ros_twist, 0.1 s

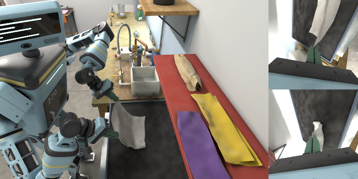R 476 -238 145, 69 28 -67, -62 -25 -74, 2. L 441 -23 148, 64 10 -77, -76 -11 -64, 2. Base. Camera 590 -599 746, -6 74 -67, 100 9 0

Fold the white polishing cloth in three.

right_twist: {linear: {x: 0.021, y: 0.004, z: 0.084}, angular: {x: -0.11, y: 0.27, z: -0.07}}
right_gripper: {position: 0.000}
left_twist: {linear: {x: 0.028, y: 0.005, z: 0.074}, angular: {x: -0.02, y: 0.20, z: 0.00}}
left_gripper: {position: 0.000}
cmd_vel: {linear: {x: 0.000, y: 0.000}, angular: {z: 0.00}}
